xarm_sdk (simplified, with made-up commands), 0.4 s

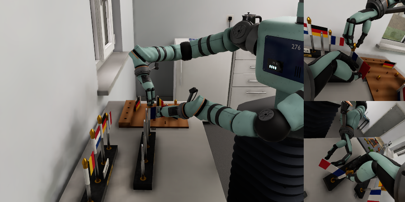R 453 -320 168, -1 -1 -100, 13 99 -1, 12, tips 13 25 105, 20 49 106, 5 49 106. L 391 -300 116, -20 -83 -53, -97 23 0, 13, tips 13 -26 105, 18 -52 105, 4 -52 105. Base. Camera 841 601 589, -37 -85 -38, -92 40 -1
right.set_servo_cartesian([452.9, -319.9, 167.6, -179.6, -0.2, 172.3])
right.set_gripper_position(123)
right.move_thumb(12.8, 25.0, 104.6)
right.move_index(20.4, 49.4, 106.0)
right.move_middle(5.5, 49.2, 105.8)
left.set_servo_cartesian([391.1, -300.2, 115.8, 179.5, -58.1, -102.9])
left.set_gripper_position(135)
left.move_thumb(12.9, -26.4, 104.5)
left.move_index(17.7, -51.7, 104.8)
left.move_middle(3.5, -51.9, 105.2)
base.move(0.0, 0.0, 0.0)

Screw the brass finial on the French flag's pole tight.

right.set_servo_cartesian([455.3, -319.5, 164.7, -179.4, 0.0, 159.4])
right.set_gripper_position(0)
right.move_thumb(15.9, 51.6, 93.4)
right.move_index(17.3, 37.0, 100.6)
right.move_middle(4.5, 37.0, 99.4)
left.set_servo_cartesian([391.2, -300.5, 115.6, 179.5, -58.1, -102.9])
left.set_gripper_position(138)
left.move_thumb(12.8, -26.9, 104.6)
left.move_index(17.7, -52.1, 104.6)
left.move_middle(3.5, -52.1, 105.3)
